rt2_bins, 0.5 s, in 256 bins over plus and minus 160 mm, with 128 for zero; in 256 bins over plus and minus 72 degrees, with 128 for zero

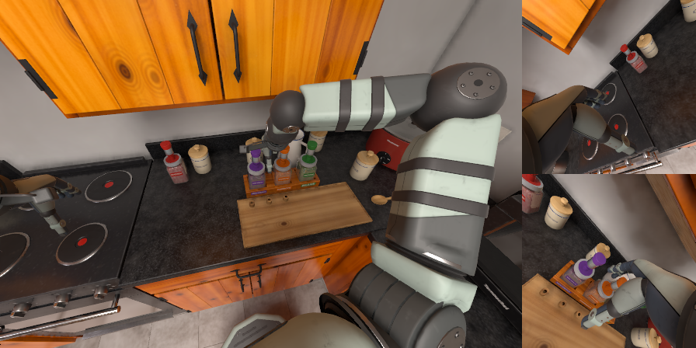R 504 -239 279, 1 0 -100, 94 -34 1, 81, tips 13 -9 104, 21 88 105, 5 88 106, -8 34 55. L 471 231 351, 0 0 -100, -100 0 0, 81, tips 13 10 103, 18 -89 104, 3 -89 105, -11 -90 102. Base. Camera 125 -34 669, 62 -30 -73, -43 -90 0

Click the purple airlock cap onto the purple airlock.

0 126 128 128 128 128 128 0 128 128 128 127 128 128 128 128 128 128 128 128 128 128 128 128 128 128 0 128 128 128 128 128 128 128 128 128 128 128 128 128 128 128
